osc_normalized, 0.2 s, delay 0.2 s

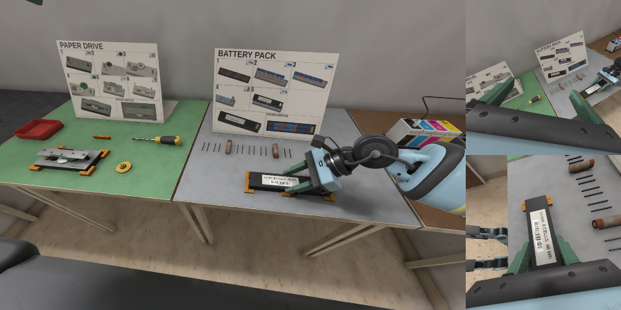R 475 -129 26, 0 66 -75, 100 1 1, 51. L 396 241 452, 83 -27 -50, -48 -79 -38, 110. Base. Camera 210 9 431, 65 8 -75, 12 -99 0

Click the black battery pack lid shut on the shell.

[0.000, 0.000, 0.013, -0.002, 0.007, 0.001, 0.27, 0.000, 0.000, 0.000, 0.000, 0.000, 0.000, -1.00, 0.000, 0.000, 0.000]
